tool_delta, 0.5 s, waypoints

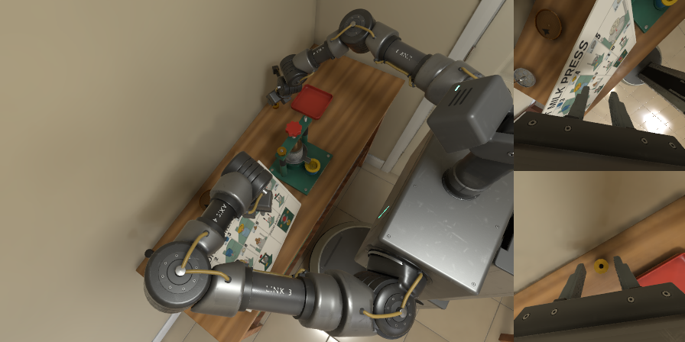R -46 1089 826, -29 87 39, 80 -1 60, 50. L -104 861 263, 0 100 0, 99 0 -13, 35. Base. Camera 1993, -10 91 41, 99 11 0

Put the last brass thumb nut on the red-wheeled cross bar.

R478499541502501498500 L499500500500500500500 B500500500
